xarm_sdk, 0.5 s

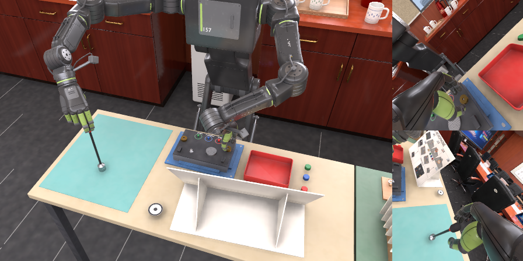R 622 -303 1037, 0 1 -100, 71 71 0, 44, tips 15 17 124, 24 76 125, 6 76 125, -10 40 66, -22 39 60. L 430 135 882, 0 0 -100, 98 -17 0, 30, tips 15 -24 124, 24 -70 125, 6 -70 125, -10 -40 66, -22 -39 59. Base. Camera 1281 319 1789, -68 -24 -69, -32 95 -2
right.set_servo_cartesian([621.5, -302.7, 1036.9, 179.9, -0.5, 135.1])
right.set_gripper_position(388)
right.move_thumb(15.1, 17.4, 124.4)
right.move_index(23.6, 76.2, 125.4)
right.move_middle(5.9, 76.3, 125.1)
right.move_ring(-10.2, 40.1, 65.9)
right.move_little(-21.8, 39.1, 59.7)
left.set_servo_cartesian([429.9, 134.8, 882.0, -180.0, 0.0, 80.0])
left.set_gripper_position(270)
left.move_thumb(14.8, -24.2, 124.3)
left.move_index(24.0, -69.7, 125.0)
left.move_middle(5.9, -69.7, 125.4)
left.move_ring(-9.5, -40.1, 66.1)
left.move_little(-21.6, -39.1, 59.4)
base.move(0.0, 0.0, 0.0)

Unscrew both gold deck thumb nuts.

right.set_servo_cartesian([621.6, -300.8, 1040.6, 179.9, -0.5, 135.1])
right.set_gripper_position(390)
right.move_thumb(15.2, 17.4, 124.3)
right.move_index(23.6, 76.5, 125.4)
right.move_middle(5.9, 76.3, 125.0)
right.move_ring(-10.3, 40.7, 65.4)
right.move_little(-21.5, 39.3, 59.3)
left.set_servo_cartesian([429.7, 136.6, 882.0, -180.0, 0.1, 80.0])
left.move_thumb(15.5, -24.5, 124.0)
left.move_index(24.0, -68.9, 125.0)
left.move_middle(5.9, -69.6, 124.6)
left.move_ring(-9.5, -40.1, 66.2)
left.move_little(-21.6, -38.9, 59.4)
base.move(0.1, -0.2, 0.0)
